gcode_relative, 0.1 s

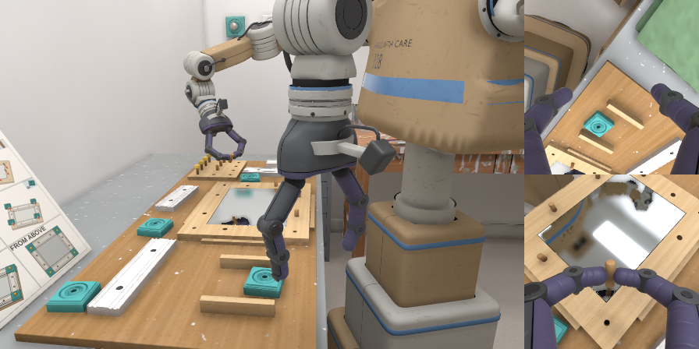R 405 -245 119, -29 65 -71, 91 41 0, 4, tips 0 -12 130, 0 9 131. L 356 349 170, 0 -1 -100, 91 41 0, 80, tips 0 48 146, 0 -48 146. Base. Camera 465 691 374, -14 -94 -30, -99 16 -3

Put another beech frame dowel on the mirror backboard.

T1 G91 G1 X-2.1 Y-1.6 Z-0.5 A1.6 B0.5 C-3.7 S0.0
T2 G91 G1 X-0.1 Y-0.5 Z0.2 A0.0 B0.0 C0.0 S80.1
